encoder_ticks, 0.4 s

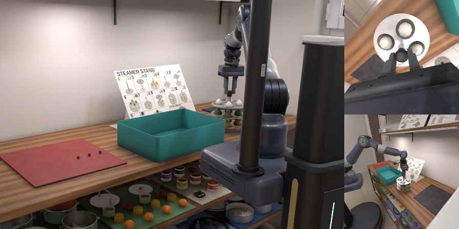R joints 26 56 48 0 76 162, 604 -270 182, 0 0 -100, 15 99 0, 28. Torso joints 533. Base. Camera -854 835 543, 85 -47 -26, -48 -88 3
2349,2689,2589,2049,2911,3894,28,533,0,0,2048

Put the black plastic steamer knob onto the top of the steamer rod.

2351,2690,2588,2055,2912,3898,38,533,0,0,2048
